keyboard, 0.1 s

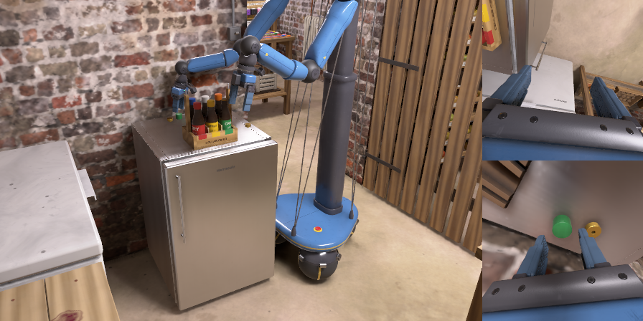R -341 719 2103, -18 98 8, -39 0 -92, 50. L -14 517 1548, -19 97 -12, 52 0 -85, 94. Base. Camera 1626, -1 44 90, 100 1 0

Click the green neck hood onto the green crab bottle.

R> f10
